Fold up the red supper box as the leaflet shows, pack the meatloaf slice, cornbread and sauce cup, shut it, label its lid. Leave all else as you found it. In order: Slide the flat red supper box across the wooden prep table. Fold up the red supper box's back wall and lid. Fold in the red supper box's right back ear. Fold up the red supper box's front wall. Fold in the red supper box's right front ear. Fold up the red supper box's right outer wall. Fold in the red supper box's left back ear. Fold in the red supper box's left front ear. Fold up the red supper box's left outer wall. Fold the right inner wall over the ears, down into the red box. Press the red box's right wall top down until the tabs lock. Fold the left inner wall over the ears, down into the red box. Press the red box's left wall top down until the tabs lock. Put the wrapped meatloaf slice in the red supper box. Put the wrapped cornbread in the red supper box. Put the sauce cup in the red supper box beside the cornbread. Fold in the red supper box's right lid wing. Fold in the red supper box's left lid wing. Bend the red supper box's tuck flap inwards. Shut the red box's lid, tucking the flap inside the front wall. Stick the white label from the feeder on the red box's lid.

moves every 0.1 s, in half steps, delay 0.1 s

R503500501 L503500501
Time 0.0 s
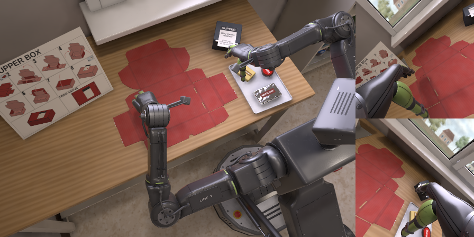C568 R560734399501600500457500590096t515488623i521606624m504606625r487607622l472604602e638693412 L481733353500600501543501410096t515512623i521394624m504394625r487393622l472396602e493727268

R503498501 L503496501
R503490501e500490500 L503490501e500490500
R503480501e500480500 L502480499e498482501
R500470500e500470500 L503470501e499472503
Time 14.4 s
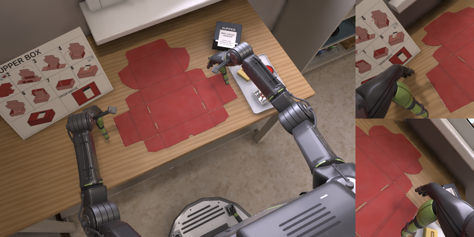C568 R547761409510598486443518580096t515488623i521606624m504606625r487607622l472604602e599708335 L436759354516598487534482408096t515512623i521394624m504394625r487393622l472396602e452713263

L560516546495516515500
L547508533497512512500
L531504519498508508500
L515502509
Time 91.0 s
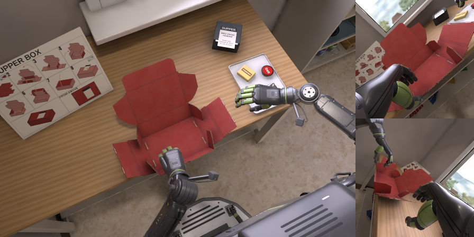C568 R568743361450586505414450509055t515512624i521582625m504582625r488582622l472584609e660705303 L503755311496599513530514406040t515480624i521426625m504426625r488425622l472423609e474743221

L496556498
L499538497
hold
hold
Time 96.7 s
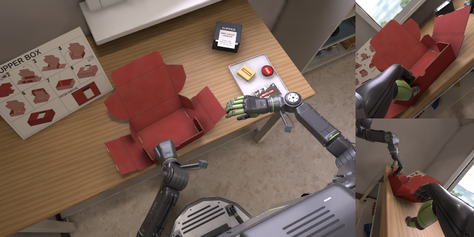C568 R556761356437577493423436492055t515512624i521582625m504582625r488582622l472584609e642724305 L495765323496599515529516406000t517456623i521443625m504447624r487450621l472448609e471741226

hold
R502500501 L501520498496500500500
hold
hold
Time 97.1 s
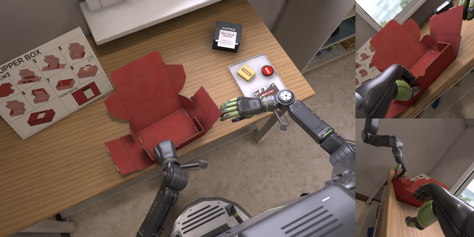C568 R555760356437578492423437489055t515512624i521582625m504582625r488582622l472584609e642723305 L495765323496599515529515406000t517456623i521443625m504447624r487450621l472448609e471741227

hold
hold
R498502504
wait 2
R499502506
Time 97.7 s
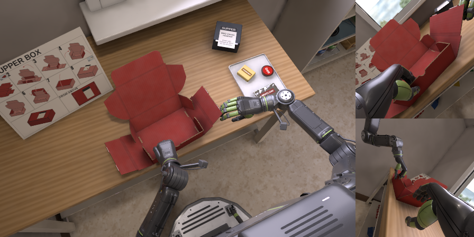C568 R555760356438578492423437489055t515512624i521582625m504582625r488582622l472584609e641723306 L495765323496599514529515406000t517456623i521443625m504447624r487450621l472448609e471741227

R493506534499494497500
R483510565499488497500
R463504569500486500500 L500520500
R450494556499488502500
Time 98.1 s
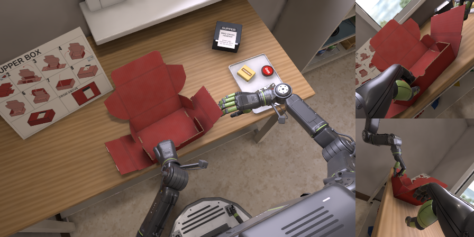C568 R552761365439578488423437485055t515512624i521582625m504582625r488582622l472584609e629723316 L495765323496599514529515406000t517456623i521443625m504447624r487450621l472448609e471741227

R464494530
R487498509
hold
hold
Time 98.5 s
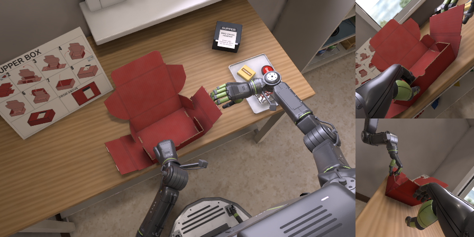C568 R546760371439578485424437482055t515512624i521582625m504582625r488582622l472584609e622722321 L495765323496599514529515406000t517456623i521443625m504447624r487450621l472448609e471741227

R475488488498496508500e493500501
R448474474497490516500
R442466469497490512500
R446468468497492507500
